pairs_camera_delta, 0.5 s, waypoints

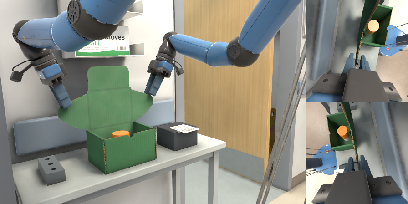R -9 -40 970, -38 91 -14, -58 -12 81, 22. L -276 2 784, 33 87 36, 58 12 -81, 22. Base. Camera 333, -3 -99 -16

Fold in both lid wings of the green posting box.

R: position x=-3 y=+16 z=+0 grip=-22 | L: position x=+5 y=+11 z=+5 rotation rx=-0.3 ry=+0.4 rz=+0.2 grip=-22 | base forward=+0 left=+0 turn_left=+0.0
